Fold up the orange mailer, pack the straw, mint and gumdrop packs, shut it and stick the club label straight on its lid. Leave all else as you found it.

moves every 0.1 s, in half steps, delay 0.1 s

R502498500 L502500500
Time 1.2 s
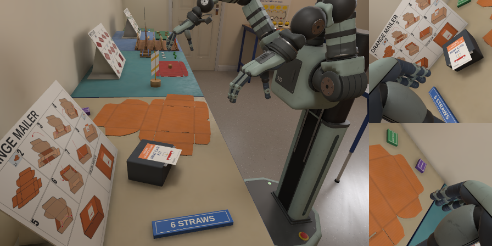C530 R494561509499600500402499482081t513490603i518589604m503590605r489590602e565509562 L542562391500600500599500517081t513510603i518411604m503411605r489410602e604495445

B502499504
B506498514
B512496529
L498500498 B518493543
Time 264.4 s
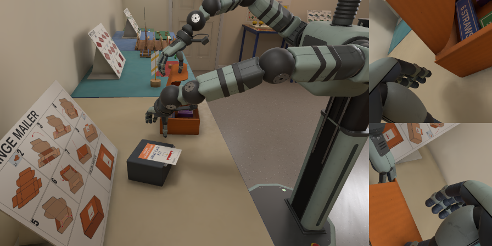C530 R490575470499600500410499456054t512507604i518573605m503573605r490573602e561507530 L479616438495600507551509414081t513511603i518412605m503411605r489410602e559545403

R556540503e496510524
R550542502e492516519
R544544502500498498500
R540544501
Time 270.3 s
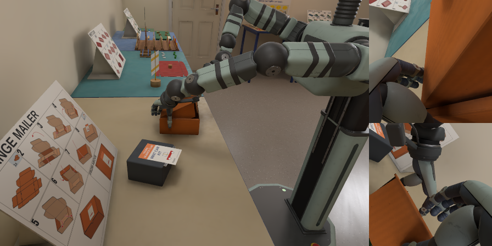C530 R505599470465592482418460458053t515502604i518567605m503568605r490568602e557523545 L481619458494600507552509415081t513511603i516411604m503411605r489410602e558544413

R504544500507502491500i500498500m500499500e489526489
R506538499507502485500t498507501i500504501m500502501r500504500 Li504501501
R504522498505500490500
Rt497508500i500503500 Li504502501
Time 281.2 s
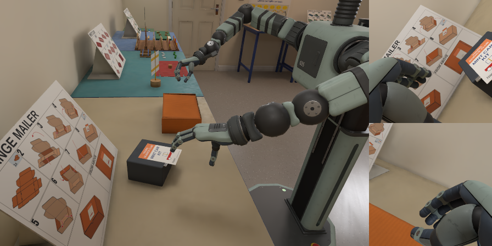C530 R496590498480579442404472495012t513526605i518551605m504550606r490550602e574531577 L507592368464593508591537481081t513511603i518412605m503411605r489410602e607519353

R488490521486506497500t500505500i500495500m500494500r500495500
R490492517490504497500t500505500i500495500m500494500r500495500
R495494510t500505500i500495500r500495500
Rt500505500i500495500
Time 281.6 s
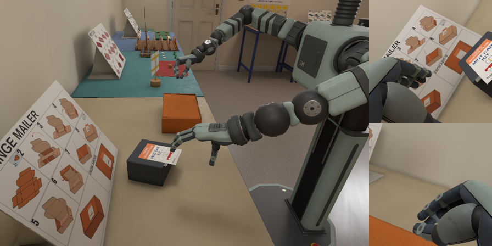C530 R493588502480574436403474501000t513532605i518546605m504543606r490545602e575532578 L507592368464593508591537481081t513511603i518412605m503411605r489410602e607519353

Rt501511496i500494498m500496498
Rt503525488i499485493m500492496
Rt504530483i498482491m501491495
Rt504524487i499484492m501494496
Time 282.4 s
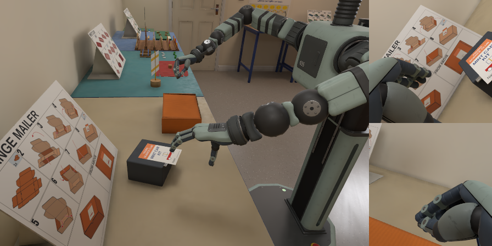C530 R493588502480574436403474500000t512539603i519544606m503540605r490542602e575532578 L507592368464593508591537481081t513511603i518412605m503411605r489410602e607519353

hold
hold
R502498500
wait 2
Li499498499m500510501r500506501
Li497498499m500534491r500529498
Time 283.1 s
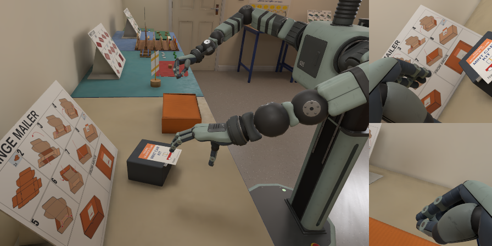C530 R493588502480574436403474500000t512537603i518544606m503540605r490542602e575532578 L507592368464593508591537481081t513511603i517413605m503413606r489411603e607519353

Li496498499m501547471r502552478
Lm502538460r502545460
Ri500497499 Li498499499m502517469r504523458
Lr501505475
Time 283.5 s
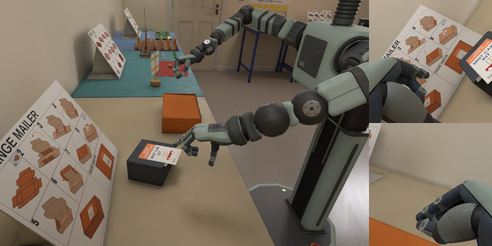C530 R493588501480574436403474500000t512537603i518544606m503540605r490542602e575532578 L507592368464593508591537481061t513511603i513411604m505463568r492465566e607519353

Lm500501495
Lm500500498
Lr500500499
Lm500500499 B499491499
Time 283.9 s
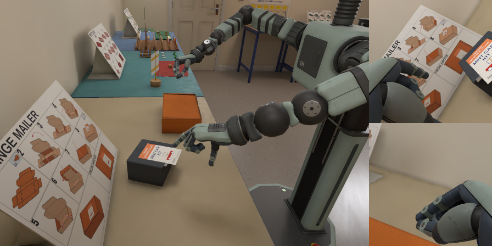C530 R493588501480574436403474500000t512537603i519544606m503540605r490542602e575532578 L507592368464593508591537481061t513511603i513411604m505463563r492466556e607519353

B498477498
B496463497
B495458496
B496461496
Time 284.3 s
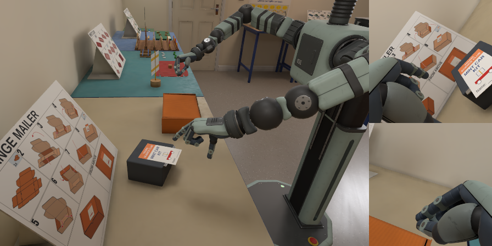C530 R494588517479574436403474501000t512537603i519544606m503540605r490542602e576532592 L506592383464593508591537480061t513511603i513411603m505463562r492466556e606519367

B498474498
R501496484500500500500
hold
hold
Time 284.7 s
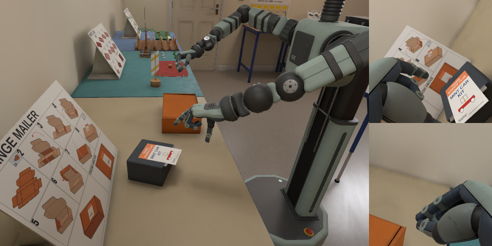C530 R494588524479574436403474502000t512537603i519544606m503540605r490542602e576532598 L506591390464593508590537480061t513511603i513411603m505463562r492466556e606520373

L504498500
R503500514
hold
hold
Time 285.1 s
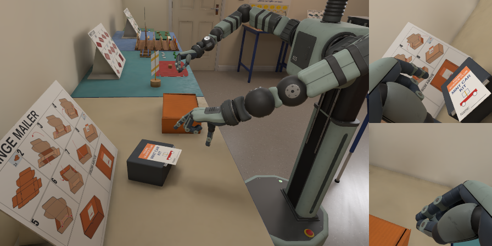C530 R494588524479574436403474502000t512537603i519544606m503540605r490542602e577532599 L506591390464593508590537479061t513511603i513411603m505463562r492466556e606519373

hold
hold
hold
hold
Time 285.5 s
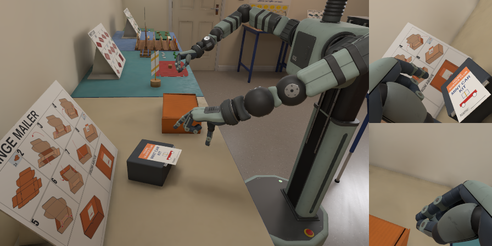C530 R494588523479574436403474502000t512537603i519544606m503540605r490542602e577532599 L506592389464593509591537480061t513511603i513411603m505463562r492466556e606519373

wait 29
Rt500502499
hold
hold
Rm501500500
hold
hold
hold
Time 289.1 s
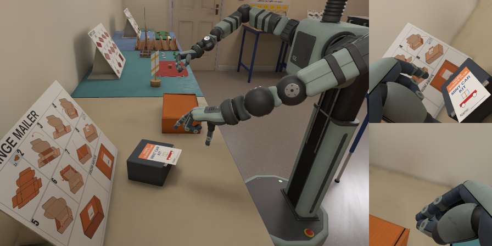C530 R494588523479574436403474502000t513537603i519544606m504541605r490542602e577532599 L506591390464593509590537480061t513511603i513411603m505463562r492466556e606519373

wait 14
L504504500501500506500t500496502i500504502
L504510500501500510500t500495502
L506514501503500512500
L506512499503500512500t499500500i500503501
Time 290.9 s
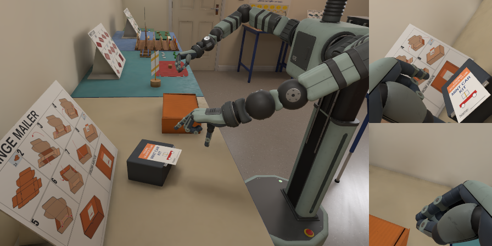C530 R494588523479574436403474502000t513537603i519544606m504541605r490542602e577532599 L506593390459591509589542480056t513507604i513414605m505463562r492466556e607523372

L506512499503500512500t500498500i500504500
L504512500503500512500t500495500i500504500
L504514500501500512500i500503500
L504512498501500514500t500496500i500504500
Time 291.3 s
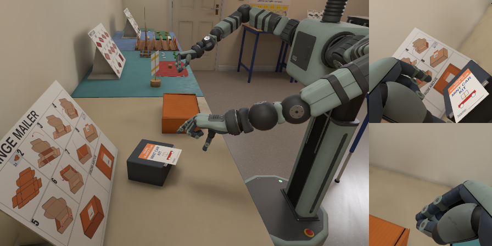C530 R494588523479574436403474502000t513537603i519544606m504541605r490542602e577532599 L506596389451586512584550481049t513503605i513419605m505463562r492466556e608528370

L506512499503500514500t500496500i500504500
L506512499503500512500r500500499
L504512498503500512500t500494500i500505500m500500497r500500497
L504512500503500512500t500498500i500501500m500501500r500501500
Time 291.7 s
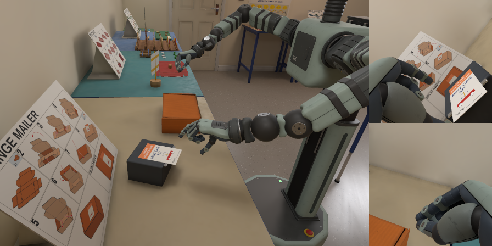C530 R494588523479574436403474502000t513537603i519544606m504541605r490542602e577532599 L507599389443581513579558482043t513499605i513424606m505463562r492466555e607533369

L506512501503502512500t500496500i500504500m500500501r500500501
L506512499501502512500t500496500i500504500
L504512498503500514500
L504514498503500514500t500497500i500504500
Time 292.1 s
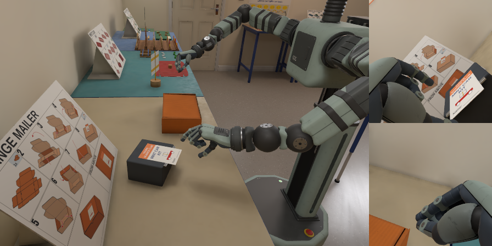C530 R494588523479574436403474502000t513537603i519544606m504541605r490542602e577532599 L507602389436575515573566482035t513494605i513429606m505463562r492466555e606539369

L504514500503500512500t500497500i500504500
L504512500501500512500t500495500i500504500
L504512500501500512500t500496500i500505500
L504512500503500512500t500495500i500505500
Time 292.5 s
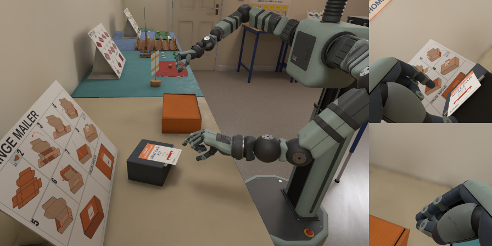C530 R494588523479574436403474502000t513537603i519544606m504541605r490542602e577532599 L507605389429569517567573484029t513490605i513433606m505463563r492466556e602544370

L502512500503500512500t500496500i500505500
L500512500503500512500t500495500i500506500
L496514502501500512500t500496500i500505500
L490516503501500512500t500496500i500505500
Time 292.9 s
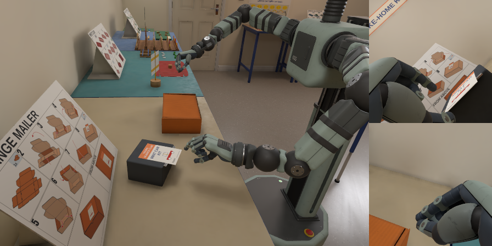C530 R494588523479574436403474502000t513537603i519544606m504541605r490542602e577532599 L507608389424562519560579486020t513484605i513440606m505463563r492466556e598551372

L479516506501500508500t500495500
L467516509501500506500t500495500i500503500
L459516510t500495500
Rt500502500 L461514511t500498499i500504499
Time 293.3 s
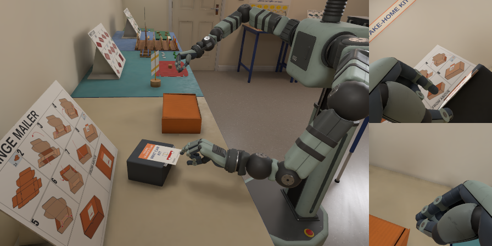C530 R494588523479574436403474502000t513537603i519544606m504541605r490542602e577532599 L501612390420557520555582486013t513479605i513444606m505463563r492466556e592558377

L477506508t500495498i500507498m500500498r500500498
L494500503t499500500i500501500m500500499r500501500
Lt500497500i500502500r500500499
Rt500502499 Lt500502501i500498501m500500501r500500501
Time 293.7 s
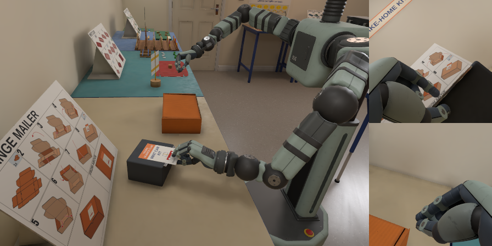C530 R494588523479574436403474502000t513537604i519544606m504541605r490542602e577532599 L496613391420557520555582486008t513476604i513448605m505463561r492466555e589560379

Lt500498500i500503500
Lt500496500i500504500
Li500505500
Lt500496500i500504500
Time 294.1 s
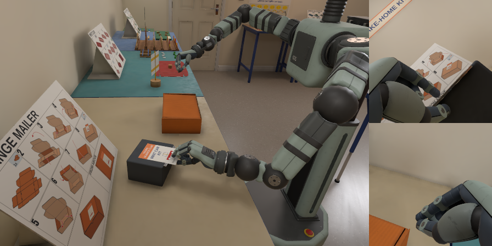C530 R494588523479574436403474502000t513537603i519544606m504541605r490542602e577532599 L496613391420557520555582486003t513473604i513451605m505463562r492466555e589560379

Lt500497500i501505500
Lt500497500i500501500
Lt500496500
hold
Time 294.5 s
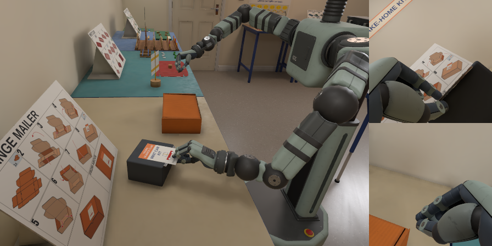C530 R494588523479574436403474502000t513537603i519544606m504541605r490542602e577532599 L496613391420557520555582486000t513469604i513453606m505463562r492466555e589560379

Lt500496500
Lt500498499i501505498
Lt500496498i501508497m500500498r500500498
Lm500500497
Lr500500497
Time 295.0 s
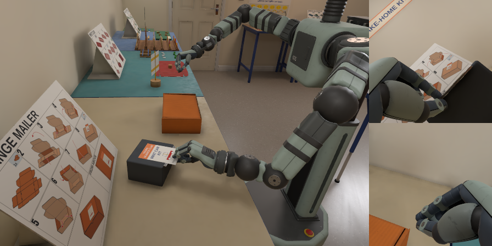C530 R494588523479574436403474502000t513537603i519544606m504541605r490542602e577532599 L496613391420557520555582486000t513468604i514454605m505463561r492466554e589560379

Lt500496499i501506499m500500497
L502496502r500500498
L502482502m500500497r500500498
L498466502
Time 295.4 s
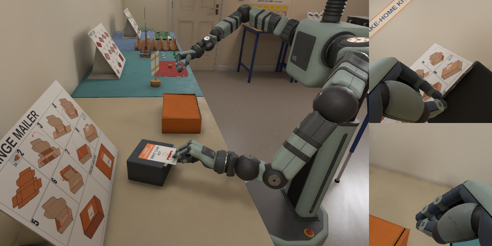C530 R494588523479574436403474502000t513537603i519544606m504541605r490542602e577532599 L496613391420557520555582486000t513468604i514455606m505463558r492466552e590559378

L496454504t501495498r500499498
L496444504
L496434504e522456482
L496426504t501496499e524452482
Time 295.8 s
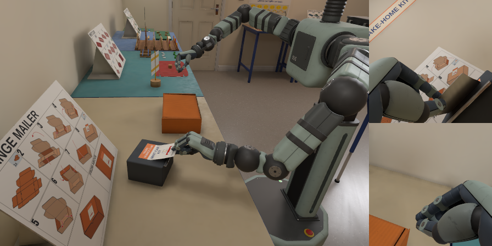C530 R494588523479574436403474502000t513537603i519544606m504541605r490542602e577532599 L495603392420557519556582486000t513466603i514457605m505463556r492465550e593550375

L494420505
L491424513
L489440537500502498500
L487456563
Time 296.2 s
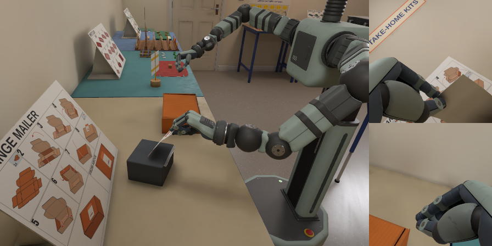C530 R494588523479574436403474502000t513537603i519544606m504541605r490542602e577532599 L493587394420557519555582486000t513466603i514457605m505463556r492465549e597540373

L485476581500504500500
L486490589
L486496593500504502500
L488498591500504500500
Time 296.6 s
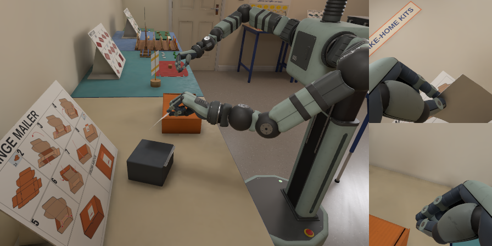C530 R494588523479574436403474502000t513537603i519544606m504541605r490542602e576532598 L490583411421557521555582485000t513466603i514457605m505463556r492465549e590537377

L488498589500504500500
L486496591500504500500e457504534
L488498591500504500500e459508535
L488498589500504500500
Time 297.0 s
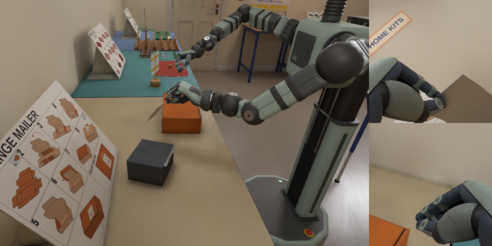C530 R494588524479574436403474502000t513537603i519544606m504541605r490542602e577532599 L487583431422558524555582483000t513466603i514457605m505463556r492465549e581537384

L486496591500504500500
L486496591500504500500
L488496589500504502500
L488498589
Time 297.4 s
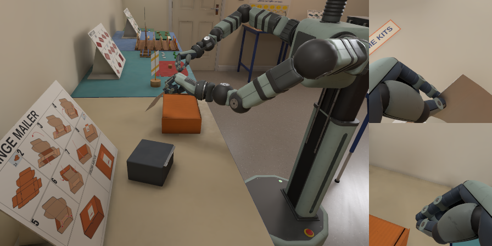C530 R494588524479574436403474502000t513537603i519544606m504541605r490542602e577532599 L484582451422558526554582482000t513466603i514457605m505463556r492465549e572537394

L486498589500502500500
L486496589500504500500
L488496589500504500500e469512556
L488498589500504500500e471516556
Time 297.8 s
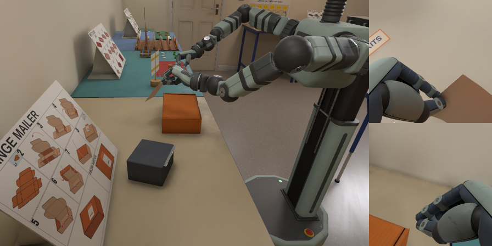C530 R494588524479574436403474502000t513537603i519544606m504541605r490542602e577532599 L481582471423557528554582480000t513466603i514457605m505463556r492465549e565538406

L488496587500504500500e475518556
L488496587
L488498587500504500500
Rt500501499 L489496581
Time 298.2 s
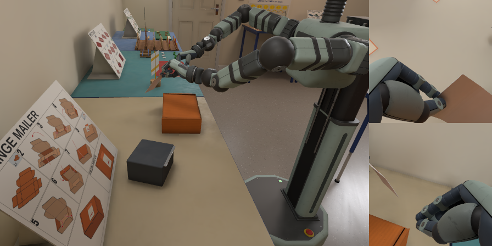C530 R494588524479574436403474502000t513537603i519544606m504541605r490542602e577532599 L478582490424557530553582479000t513466603i514457605m505463556r492465549e560542419

L494496550
hold
hold
hold
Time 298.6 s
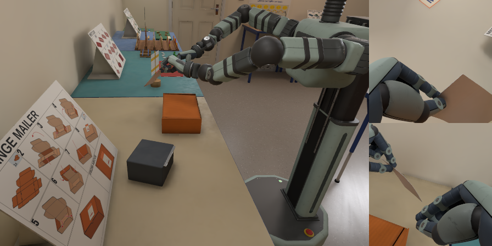C530 R494588524479574436403474502000t513536603i519544606m504541605r490542602e577532599 L476582500424558530553582478000t513466603i514457605m505463556r492465549e559542424

L502498498
hold
B499497502
Lt502497499 B496490510
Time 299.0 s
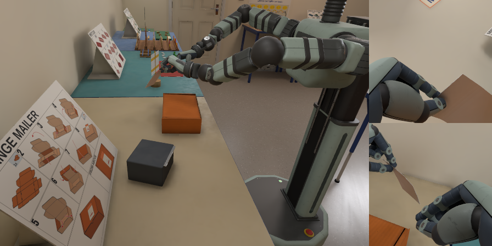C530 R494588524479574436403474502000t513536603i519544606m504541605r490542602e577532599 L476582499424558530553582478000t513466603i514457605m505463556r492465549e559542425

B492480522
L506498503 B488469534
B484459544
B482450552
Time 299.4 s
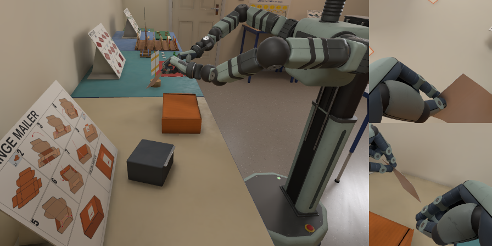C530 R495588522484574435404474495000t513536603i519544606m504541605r490542602e571532605 L480582496422557525555582482000t514466604i514457605m505463556r492465549e570542429

B480444559
Rt500502500 B479440563
B478438566
B479439565
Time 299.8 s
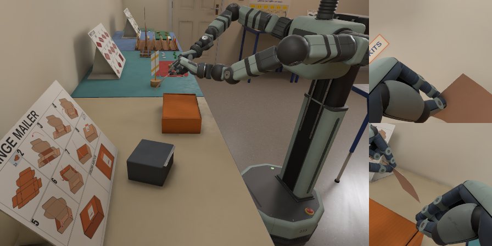C530 R499588520496574433406474477000t513536603i519544606m504541605r490542602e558532615 L488582492419557510557582492000t514466604i514457605m505463556r492465549e589543442

B479441563
B481445558
B482450553
B485459544
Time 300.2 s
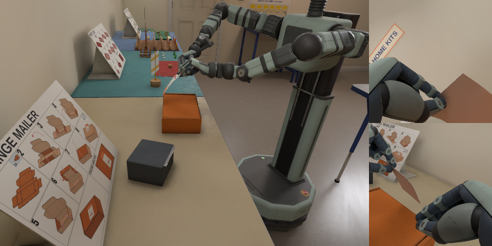C530 R502588518508574433412474461000t513537603i519544606m504541605r490542602e543532622 L497582489418557495557582503000t514466604i514457605m505463556r492465549e605543458

B488468534
B492479522
B496490511
hold
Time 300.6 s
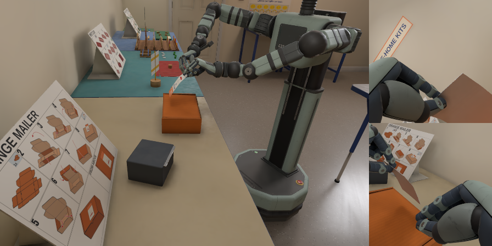C530 R504588518514574434416474453000t513537603i519544606m504541605r490542602e537532624 L501582488419558488557582508000t514466604i514457605m505463556r492465549e611543465

hold
hold
hold
hold
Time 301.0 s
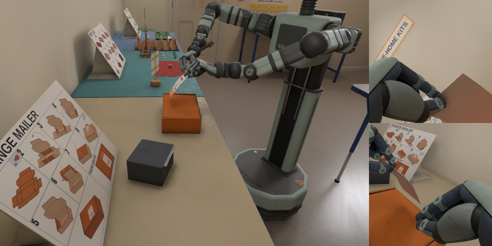C530 R504588517514574434416474453000t513537603i519544606m504541605r490542602e537532624 L502582487419558488557582508000t514466604i514457605m505463556r492465549e610543465

hold
hold
hold
R506508503500502500500 L500522498
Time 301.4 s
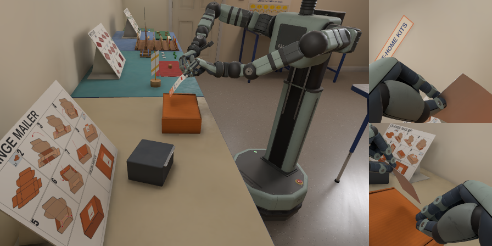C530 R504588518514574434416474453000t513537603i519544606m504541605r490542602e537532624 L501582488419558488557582508000t514466604i514457605m505463556r492465549e610542465

R507516507500504500500 L496548500500502500500
R506514505 L494560501
L498556500
L516552503
